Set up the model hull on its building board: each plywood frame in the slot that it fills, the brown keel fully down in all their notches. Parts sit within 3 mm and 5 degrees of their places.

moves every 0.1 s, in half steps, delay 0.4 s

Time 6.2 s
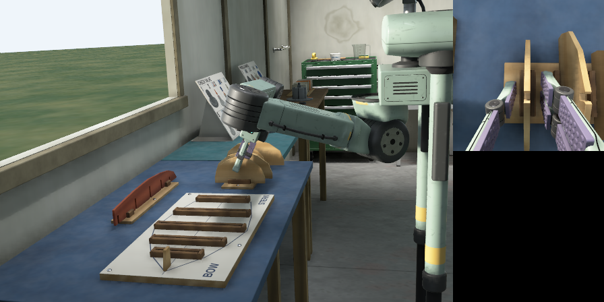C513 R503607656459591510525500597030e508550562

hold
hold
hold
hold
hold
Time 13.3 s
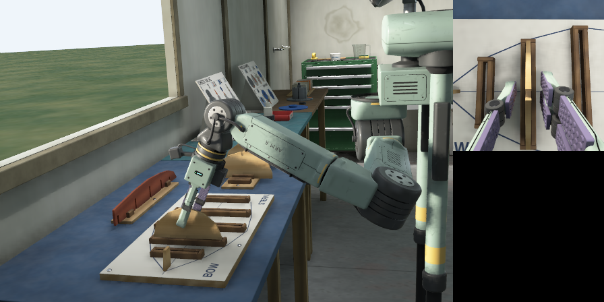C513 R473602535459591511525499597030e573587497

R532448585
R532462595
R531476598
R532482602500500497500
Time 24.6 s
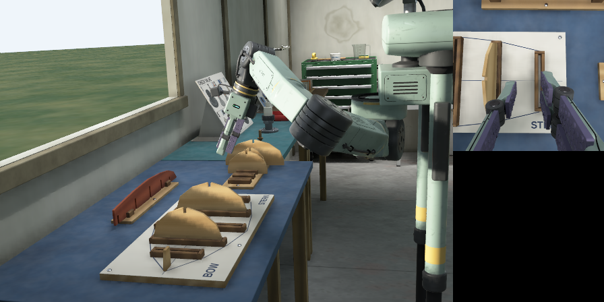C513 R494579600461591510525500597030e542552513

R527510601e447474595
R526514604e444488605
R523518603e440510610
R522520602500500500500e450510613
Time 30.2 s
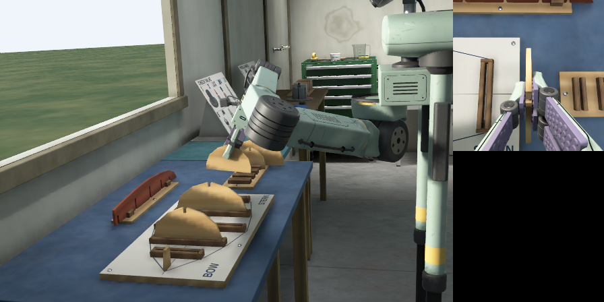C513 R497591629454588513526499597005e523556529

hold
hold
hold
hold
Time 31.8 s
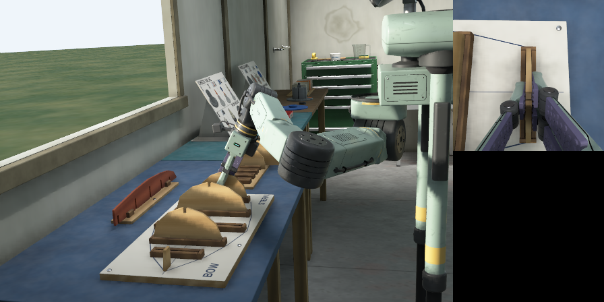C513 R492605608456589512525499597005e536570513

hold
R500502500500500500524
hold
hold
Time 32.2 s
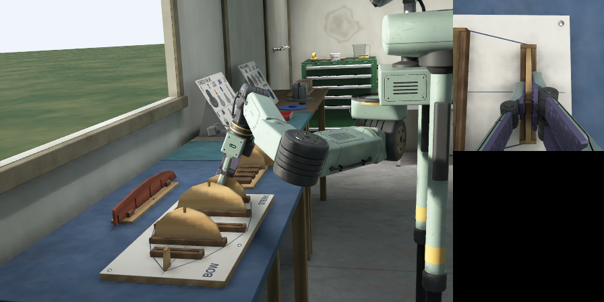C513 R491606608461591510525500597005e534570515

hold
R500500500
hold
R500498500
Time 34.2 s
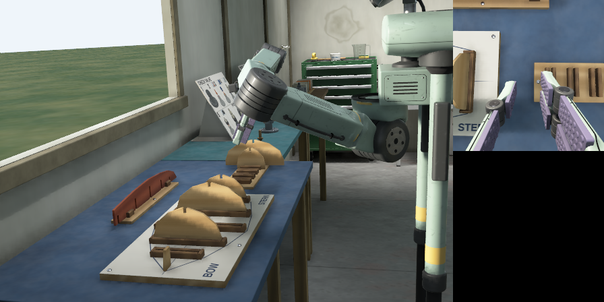C513 R506582645459591510524501597030e517541548

R525518599502500503500e496494606
R523522599e501498602
R520526596
R517526588
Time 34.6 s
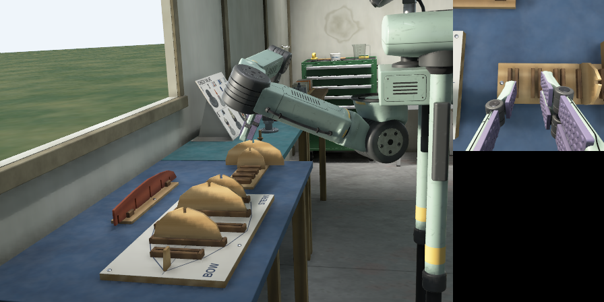C513 R511585666458590510525501597030e510540572

R513526567
R506524544
R501514519
R499504506
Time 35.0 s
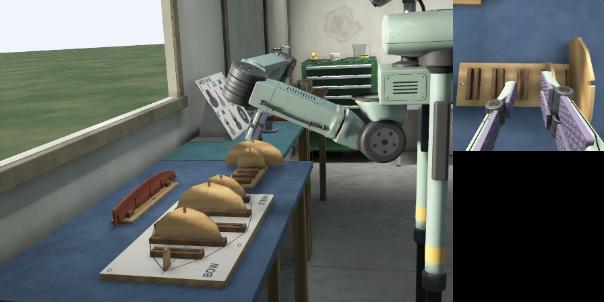C513 R516590687457590510524501597030e509539594

hold
hold
R496518501
R491536501500502500500
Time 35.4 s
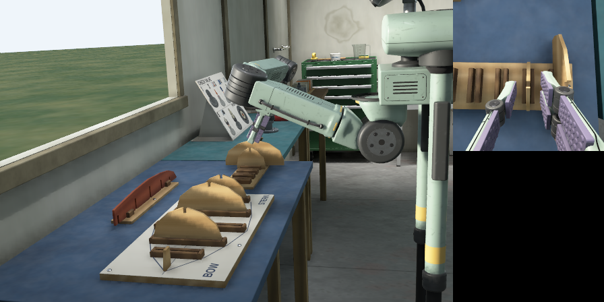C513 R517594695457590511524500597030e511541605

R490552502
R490554502
R491550501
R491538501
R496522501
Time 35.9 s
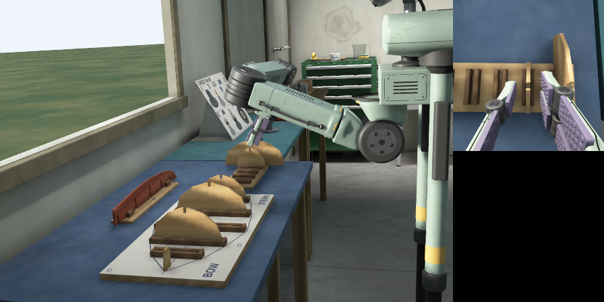C513 R516597696457590511525500597030e510543605

hold
hold
hold
hold
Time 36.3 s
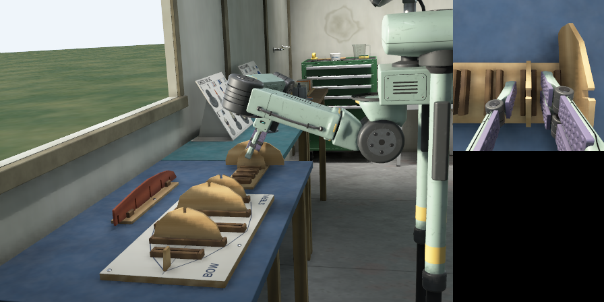C513 R514607696457590511525500597030e508548605

R500500500500500500470
hold
hold
hold
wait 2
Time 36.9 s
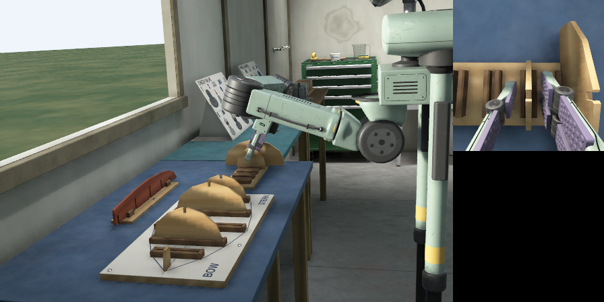C513 R514608696457590511525500597030e508548605

hold
hold
hold
hold
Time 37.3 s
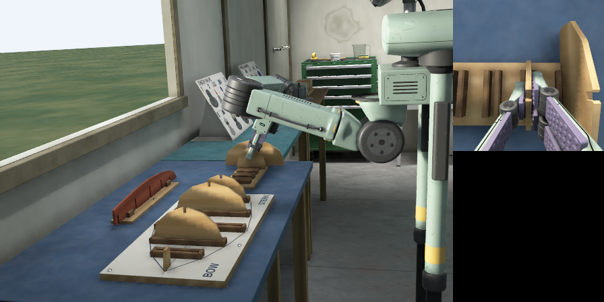C513 R514608696457590511525500597006e508548605

R500486500
R500464500
R497450492
R492446479
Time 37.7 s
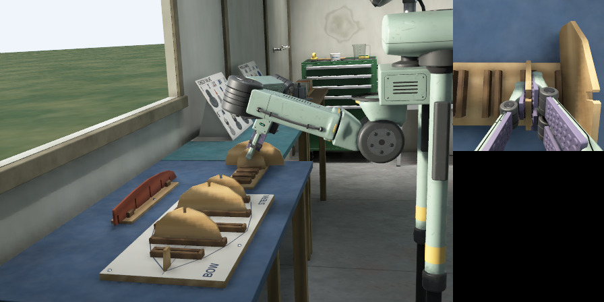C513 R514608696457590511525500597005e508548605

R488452455
R481452428
R476454407498500501500e496486403
R473460399
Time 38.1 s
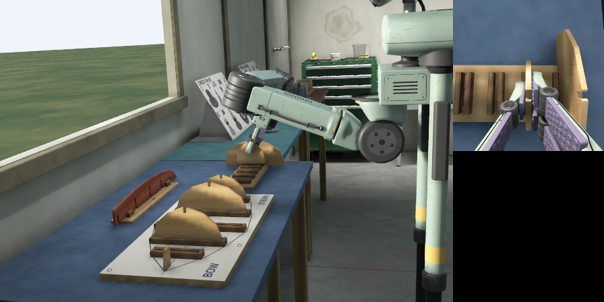C513 R514602696457589512525500597005e509545604

R472466397
R471466396498498501500
R472468393500498503500
R472472393
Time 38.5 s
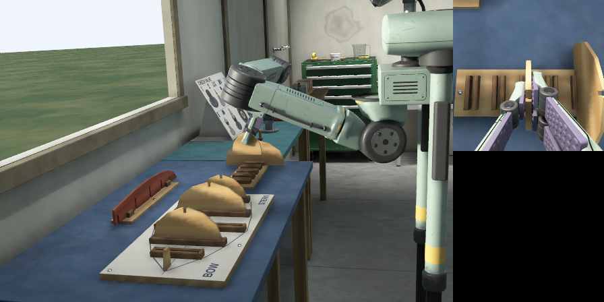C513 R511593684457589512526499597005e508541588

R471472391500500503500e527524388
R471474391
R470476394500500503500
R471476391
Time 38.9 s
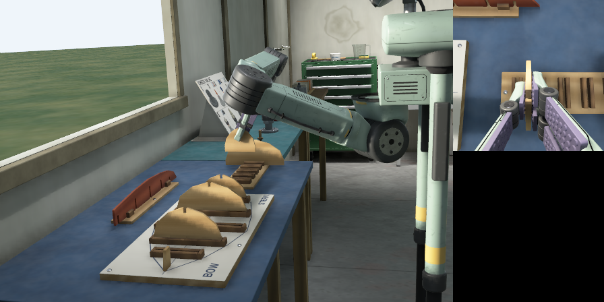C513 R505584660455589512525500597005e511540565

R472480393500500503500
R471482391e566524405
R471482391500498503500e578514409
R472482393501498504500e576524420
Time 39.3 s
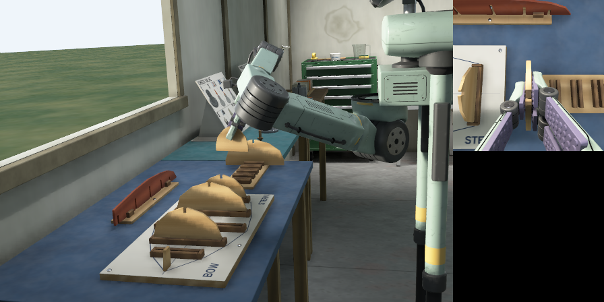C513 R499578636454588513526500597005e519546541

R472486393
R469488390500500503500
R471490391500500503500
R472492393500500503500
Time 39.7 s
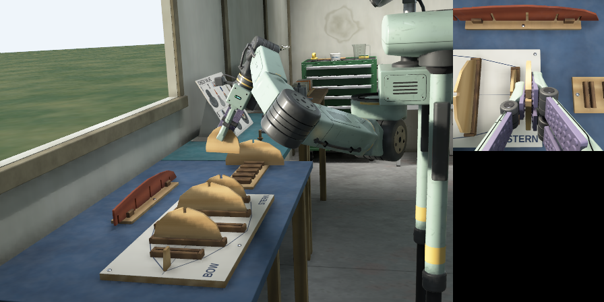C513 R494575616452587513526500597005e533551521

R472494393500498503500
R471496391501498504500
R469500390
R472504393500500503500e544546479
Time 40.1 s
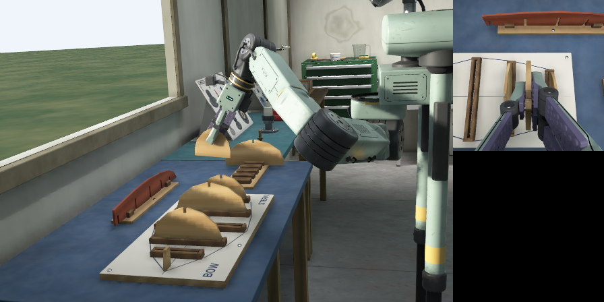C513 R487571590450586514526500597005e547561507

R472508393
R472512393500498503500
R472520393
R472530393
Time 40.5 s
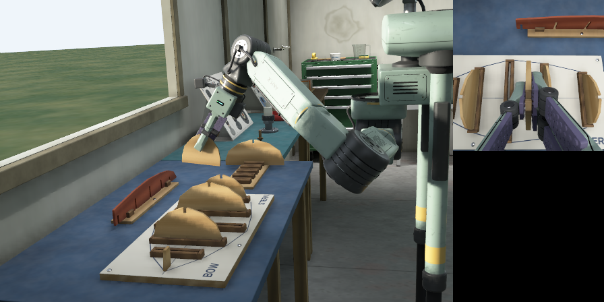C513 R481570566448584514526499597005e559571500

R474540403498500501500
R473554409
R477568421
R485582440
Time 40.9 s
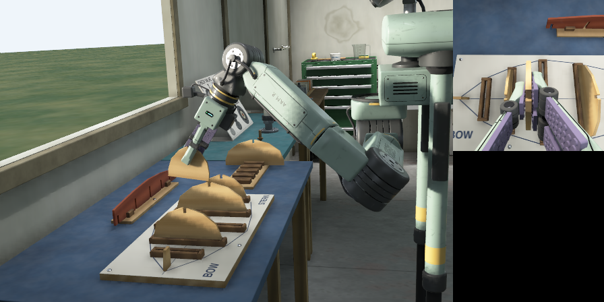C513 R475573543447584514525500597005e567579498

R490582461
R496566483
R498544497
R500518500
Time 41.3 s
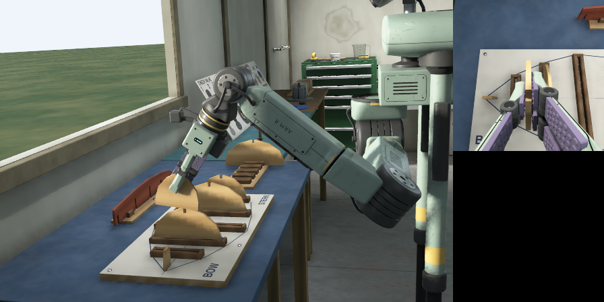C513 R470584523447583514526500597005e572587497

hold
hold
hold
R500512500
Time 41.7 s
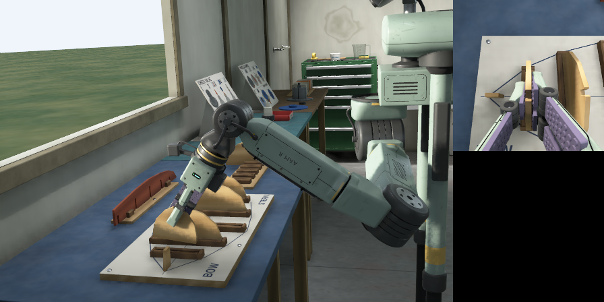C513 R468599518446583514525501597005e576597498

R499522498
R499524498501500502500
R502518499
R504512499499500498500
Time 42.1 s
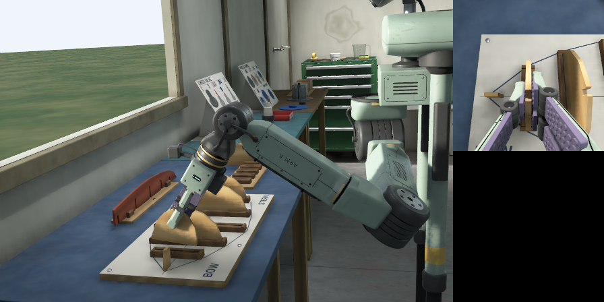C513 R468599518446583513525501597005e576597498

R506510498499500496500e497506502
R502508499499500491500
R497508502498500487500
R494512502496500483500
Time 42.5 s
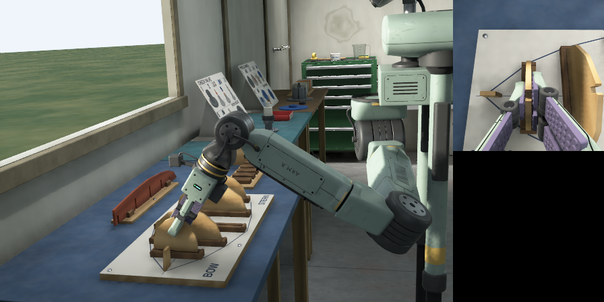C513 R469604518446583514525500597005e578600498

R494510502495500486500
R496506501497500492500
R498502501
hold
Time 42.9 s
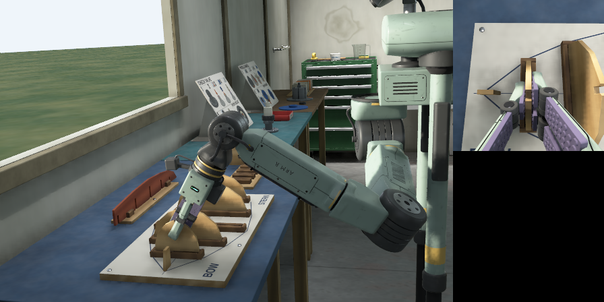C513 R469605518451586513525500597005e575599498

hold
R500500500500500500524
hold
hold
hold
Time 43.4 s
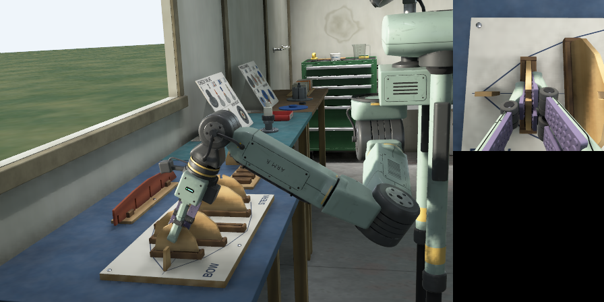C513 R468607518456589511525500597005e572596498

hold
hold
R500496500
R504476499
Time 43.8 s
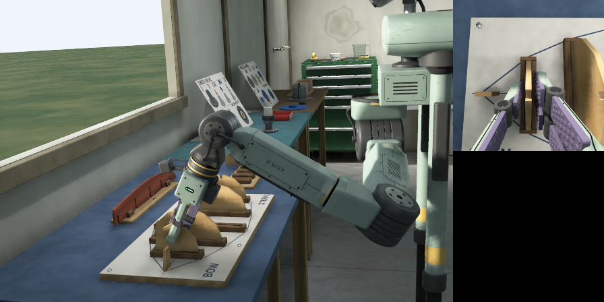C513 R468607518456589511525500597020e572596498

R512450499
R519426506
R527410521
R533414548e504434492
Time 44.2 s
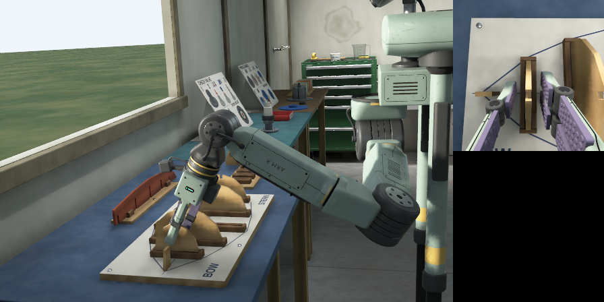C513 R468606518456589511525500597030e572596498

R536432572e510430493
R536448590
R534462598
R533472604
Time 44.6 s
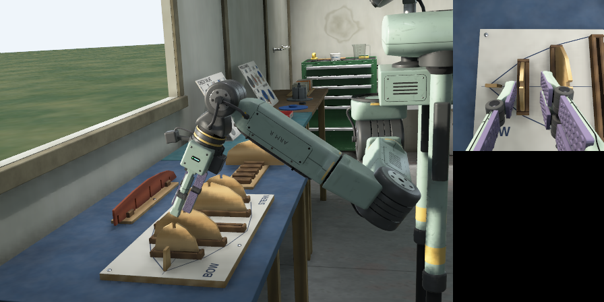C513 R472590521456589511525500597030e572588497

R534478608
R532484609500500497500
R531486610
R531490610
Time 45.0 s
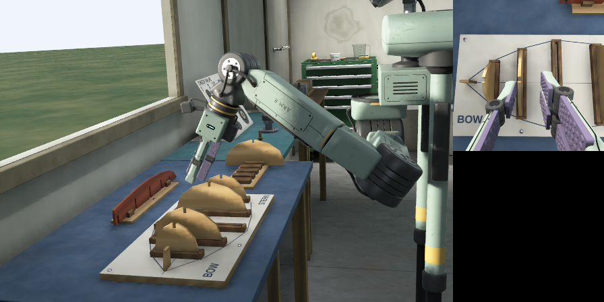C513 R480579541456589511525501597030e572576496

R531494610
R529496611
R528498610e439458535
R527500608e437456542
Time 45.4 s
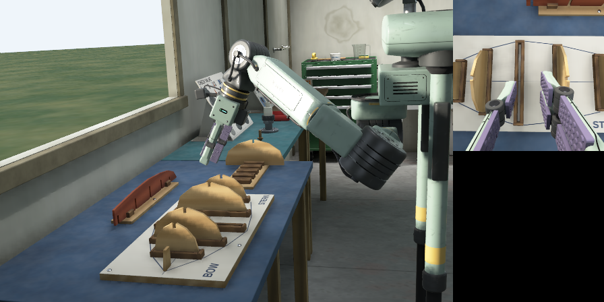C513 R486576561457590510525501597030e565568499

R527502608e437452549
R528504610e436446559
R527504608e432452567
R528506610502500499500e425462577
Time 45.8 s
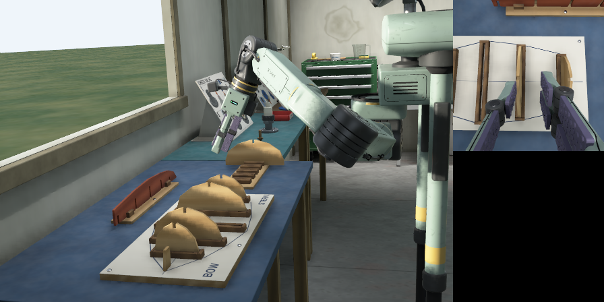C513 R493575588457590510525501597030e554558505

R527506608e432460584
R527508608e438460592
R527508608e439468598
R525508609e433488607
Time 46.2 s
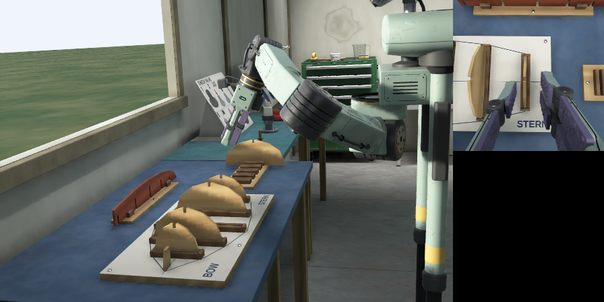C513 R498575611457590510525501597030e540546517

R525510609e435500616
R525512612e447496620
R525512609e454508622
R526512611e464508623
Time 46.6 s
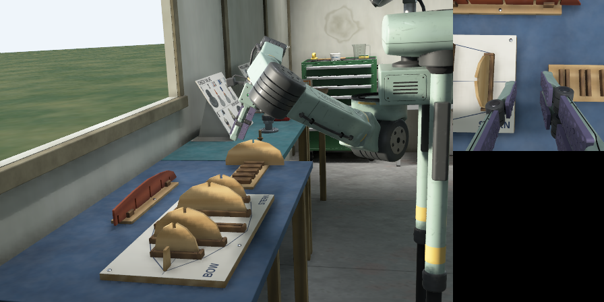C513 R503577632458590510524501597030e525538537

R525514609e481498616
R524514608
R524516608
R524518608502502499500
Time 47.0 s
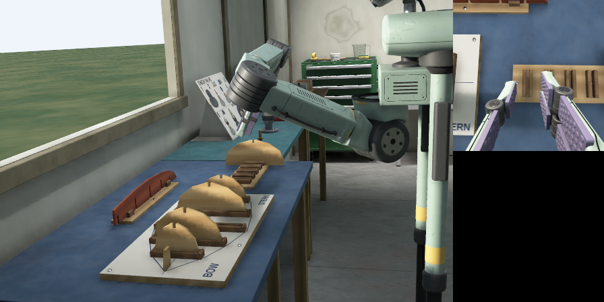C513 R509579656458590510524500597030e513538563

R523518606
R521520607
R518520599
R513522579
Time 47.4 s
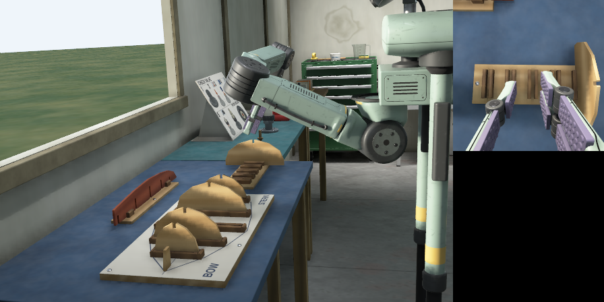C513 R515583682458590510524501597030e511536588

R507520551
R503512525
hold
hold
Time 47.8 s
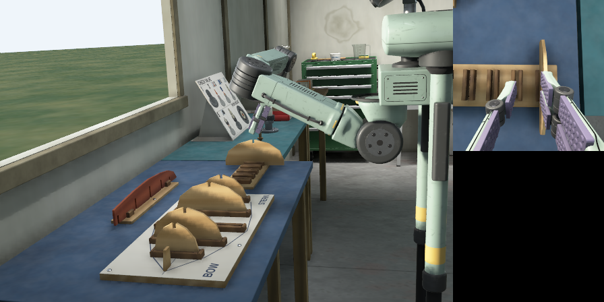C513 R519587702458590510525501597030e514537611

R497498500500500500500
hold
R500500500
hold
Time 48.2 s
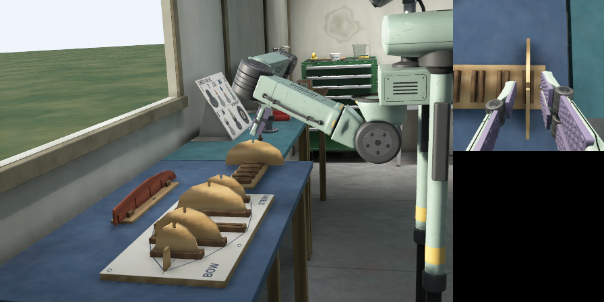C513 R520590709458590511525500597030e516539617

hold
R497518500
R493536500e490520500
R491550501e487528502
R492556503e487530502
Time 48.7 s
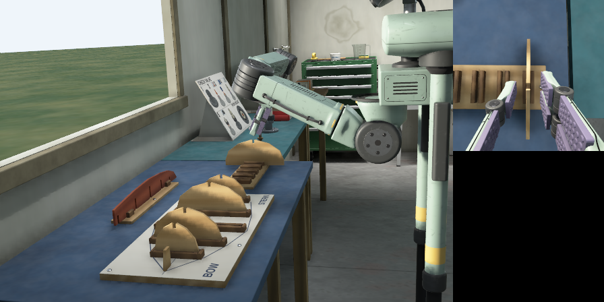C513 R520590709458590511525500597030e516539617

R494550502
R496538501
R497520500
hold
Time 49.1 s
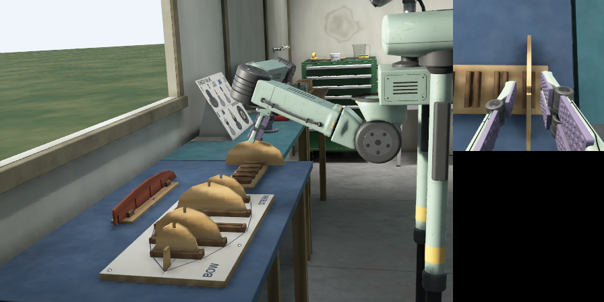C513 R518597709458590510525500597030e514543617

hold
hold
R500500500501500502470
hold
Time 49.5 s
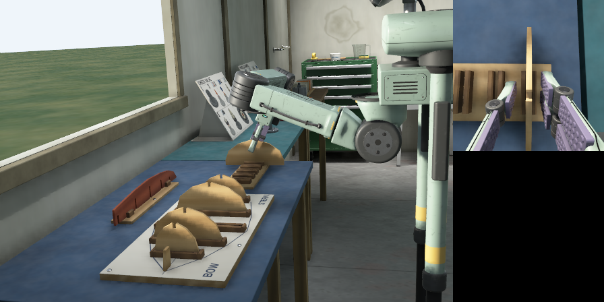C513 R517604709458590511525500597030e513547618

hold
hold
hold
hold
hold
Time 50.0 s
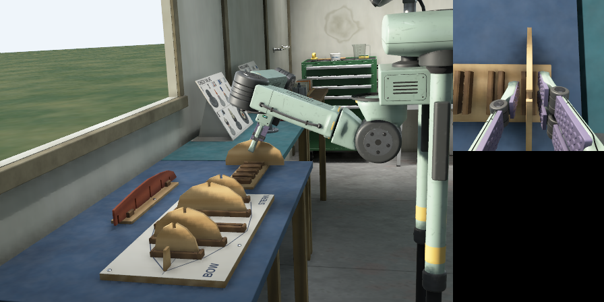C513 R517604709458590511525500597019e513547617

hold
hold
hold
R500486500
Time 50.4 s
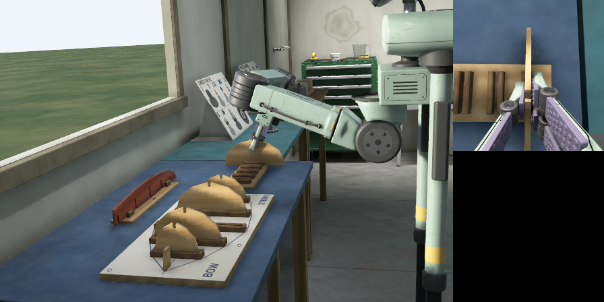C513 R517604709458590511525500597005e513547617

R500464500
R498450494
R495446482
R487450458
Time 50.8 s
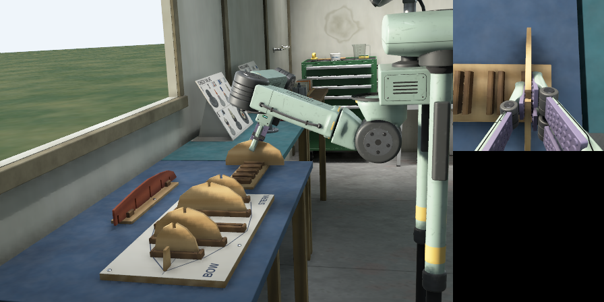C513 R517604709458590511525500597005e513547617

R481454431e480494433
R477458411e473512419
R473462402e476510410
R471466399e486496403
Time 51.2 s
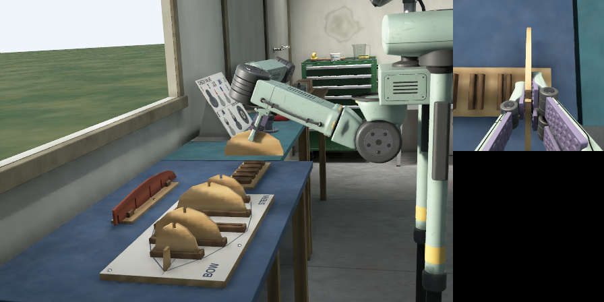C513 R517595707458590511525500597005e513542615

R471468396e493492395
R472472397498500501500e499498398
R472476397e504504397
R472478397e515496392
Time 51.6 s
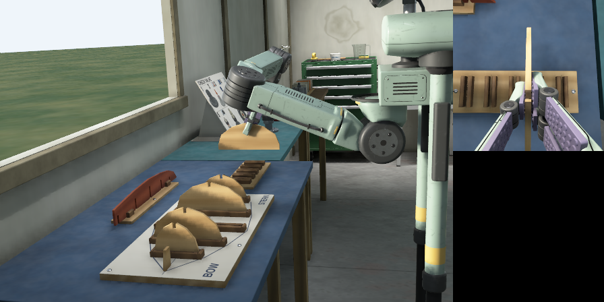C513 R513586690458590512525499597005e509542598

R471478396e523496389
R471480396498500501500e525508392
R470482394e527520396
R471484396500498503500e529530399
